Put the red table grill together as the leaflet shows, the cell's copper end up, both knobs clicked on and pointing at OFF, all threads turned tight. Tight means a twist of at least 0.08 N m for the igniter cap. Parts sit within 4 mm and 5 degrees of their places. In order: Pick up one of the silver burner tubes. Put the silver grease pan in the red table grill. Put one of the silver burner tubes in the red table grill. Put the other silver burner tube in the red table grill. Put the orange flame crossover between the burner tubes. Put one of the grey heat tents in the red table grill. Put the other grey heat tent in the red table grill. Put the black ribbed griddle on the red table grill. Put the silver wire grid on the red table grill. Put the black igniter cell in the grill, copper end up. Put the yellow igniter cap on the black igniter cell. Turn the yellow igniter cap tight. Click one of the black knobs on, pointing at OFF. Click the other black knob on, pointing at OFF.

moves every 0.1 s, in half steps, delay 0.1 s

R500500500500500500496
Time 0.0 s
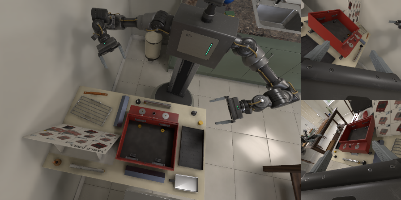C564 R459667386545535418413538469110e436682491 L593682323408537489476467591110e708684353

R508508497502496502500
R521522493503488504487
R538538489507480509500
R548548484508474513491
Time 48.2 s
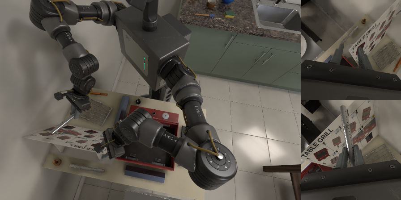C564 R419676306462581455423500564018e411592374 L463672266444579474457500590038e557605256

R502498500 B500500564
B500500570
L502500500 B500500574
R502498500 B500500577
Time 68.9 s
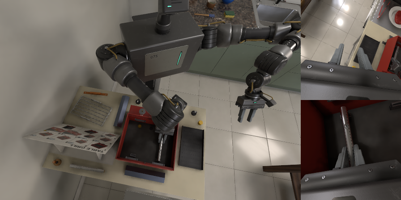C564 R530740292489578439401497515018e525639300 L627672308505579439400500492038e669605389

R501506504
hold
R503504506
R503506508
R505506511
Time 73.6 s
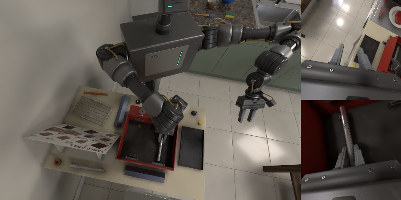C564 R530740292487579440402498518018e525640300 L627672308505579439400500492038e669605389

hold
hold
R500500500500500500500
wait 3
R498500500500500500524
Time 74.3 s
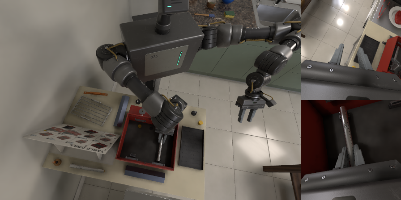C564 R530740292488579439402498518018e525640300 L627672308505579439400500492038e669605389

hold
hold
hold
hold
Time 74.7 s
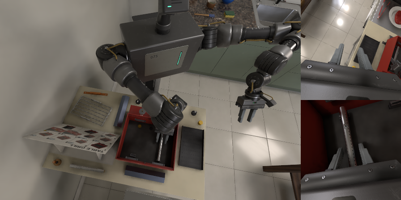C564 R530740292488579439402498517042e525640300 L627672308505579439400500492038e669605389

hold
R500482502500506500500
R498460502e509454509
R498430502500504500500e509418511
R498412498502502500500e497404508
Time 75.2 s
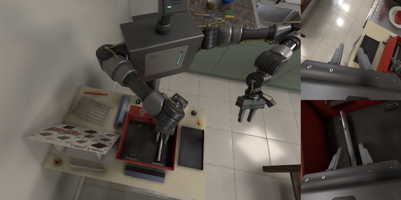C564 R529733293486579440402498520042e526632301 L627672308505579439400500492038e669606389

R494410487502506500500e479406493
R485426472502510500500e469414488
R472450448504516502500e462428483
R460468429506522503500e445446469
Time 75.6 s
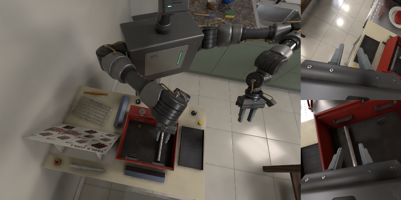C564 R527718288482579442403497526042e521614299 L627672308505579439400500492038e669605389

R447480409508530503500
R432484399508538503500
R417486391510544503500
R408490394510546501500
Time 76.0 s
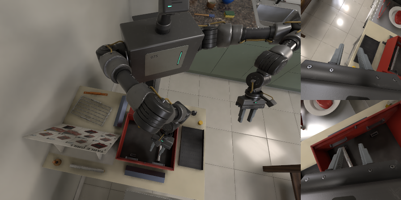C564 R514715269467582453413493548042e504609289 L627672308505579439400500492038e669605389

R399498403512548501500
R392504414512550499500
R384510427512550499500
R379516439510552497500
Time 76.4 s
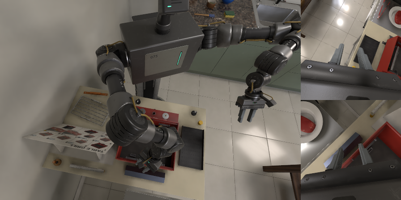C564 R493715251454585473434488574042e484612280 L627672308505579439400500492038e669605389

R371524454510552497500
R367526467510552497500
R365530483511552495500
R366530495509550495500
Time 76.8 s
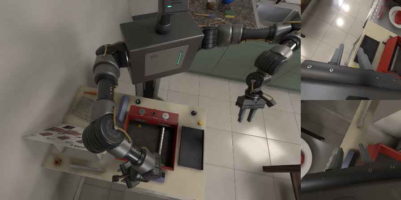C564 R467720244451587498464482592042e466619275 L627672308505579439400500492038e669605389

R366532512509548495500e392540493
R366532522509546495500
R369530532509544493500
R373526537507542493500
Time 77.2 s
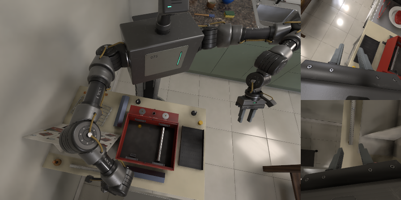C564 R441727247457589518494477597042e445626275 L627672308505579439400500492038e669606389

R388520539505536495500
R409516537503530494500
R436508528502520496500
R459506519502514498500
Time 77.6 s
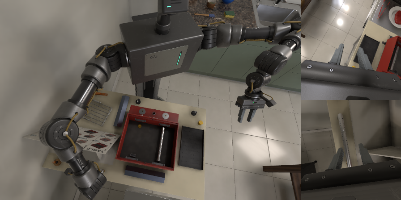C564 R421730255466590529513474596042e428629279 L626672308505579439400500492038e669606389

R479502509
hold
hold
hold
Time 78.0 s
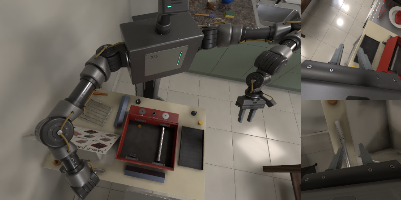C564 R419730256467589530516474595042e426629279 L627672308505579439400500492038e669606389

R497518492500498500500
R492538485e511540493
R486560480500496500500e515562494
R486570480e517572496
R489570489e514566502
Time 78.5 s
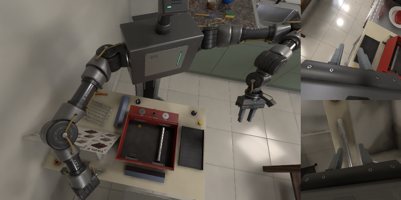C564 R417738253466589530515474595042e429640278 L627672308505579439400500492038e669606389

R496560501498498500500e508550501
R499546508
R501536510
R501522506
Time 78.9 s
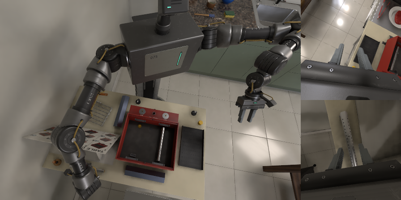C564 R416750253466590529513474596042e430648278 L627672308505579439400500492038e669605389

R500508502
hold
R500500500500500500460
R500500500500500500460
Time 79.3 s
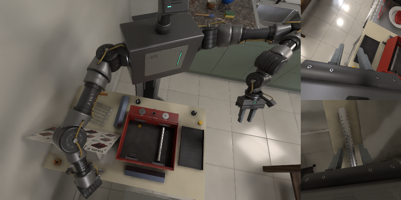C564 R416752253466590529513474596042e430649278 L627672308505579439400500492038e669605389

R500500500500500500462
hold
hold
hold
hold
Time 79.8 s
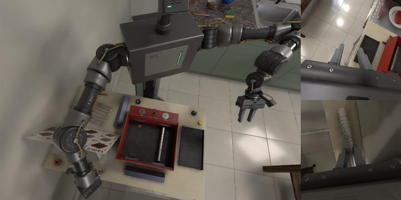C564 R416752253466590529514474596018e430649278 L627672308505579439400500492038e669605389

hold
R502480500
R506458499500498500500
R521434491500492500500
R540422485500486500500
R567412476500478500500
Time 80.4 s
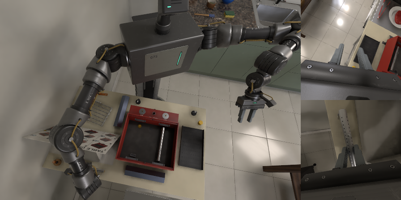C564 R419743252465590527510474596019e429640278 L626672308505579439400500492038e669605389

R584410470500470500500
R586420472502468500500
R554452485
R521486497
